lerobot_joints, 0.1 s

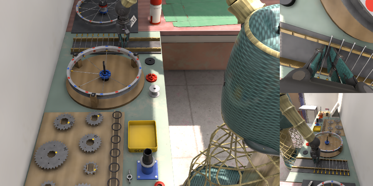R joints 130 29 -2 98 -32 -32 83, 723 -476 41, 0 0 -100, 98 19 0, 17. Torso joints 788. Base. Camera 375 949 1130, 12 -69 -72, -98 -18 0
{"j1.pos": 130.4, "j2.pos": 28.8, "j3.pos": -2.4, "j4.pos": 98.3, "j5.pos": -32.0, "j6.pos": -31.9, "j7.pos": 82.8, "grip.pos": 15, "t1.pos": 787.8, "forward.pos": 0.0, "left.pos": 0.0, "turn_left.pos": 0.0}

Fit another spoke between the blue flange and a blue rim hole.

{"j1.pos": 130.2, "j2.pos": 28.8, "j3.pos": -2.4, "j4.pos": 98.2, "j5.pos": -31.9, "j6.pos": -31.8, "j7.pos": 82.8, "grip.pos": 15, "t1.pos": 787.8, "forward.pos": 0.0, "left.pos": 0.0, "turn_left.pos": 0.0}
